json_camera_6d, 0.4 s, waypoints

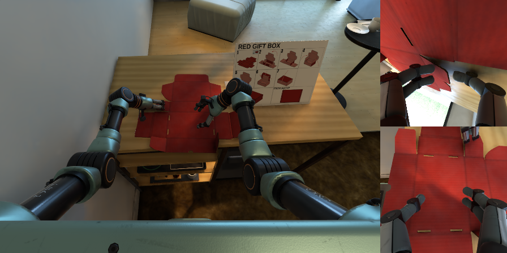R 41 -43 801, -58 39 72, -3 -89 46, 73, tips 0 -46 145, 12 45 147, -12 45 146. L -165 -101 891, 44 4 90, -90 1 44, 31, tips 0 25 129, 12 -23 131, -12 -24 131. Base. Head 0 57. Camera 1532, 0 -54 -84
{"right": {"position": [0.041, -0.043, 0.801], "rotation": [-0.812, -0.245, -0.529, -0.029, -0.889, 0.456], "gripper": 0.073, "thumb": [0.000, -0.046, 0.145], "index": [0.012, 0.045, 0.147], "middle": [-0.012, 0.045, 0.146]}, "left": {"position": [-0.165, -0.101, 0.891], "rotation": [-0.007, 0.999, -0.045, -0.897, 0.014, 0.442], "gripper": 0.031, "thumb": [0.000, 0.025, 0.129], "index": [0.012, -0.023, 0.131], "middle": [-0.012, -0.024, 0.131]}, "base": [0.000, 0.000, 0.000], "head": [-0.002, 0.999]}

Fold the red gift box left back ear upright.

{"right": {"position": [0.033, -0.020, 0.839], "rotation": [-0.809, -0.283, -0.515, 0.007, -0.881, 0.473], "gripper": 0.073, "thumb": [0.000, -0.045, 0.145], "index": [0.012, 0.045, 0.147], "middle": [-0.012, 0.045, 0.146]}, "left": {"position": [-0.164, -0.101, 0.892], "rotation": [-0.006, 0.999, -0.047, -0.897, 0.015, 0.442], "gripper": 0.031, "thumb": [0.000, 0.025, 0.130], "index": [0.012, -0.023, 0.131], "middle": [-0.012, -0.024, 0.131]}, "base": [0.000, 0.000, 0.000], "head": [-0.001, 0.999]}
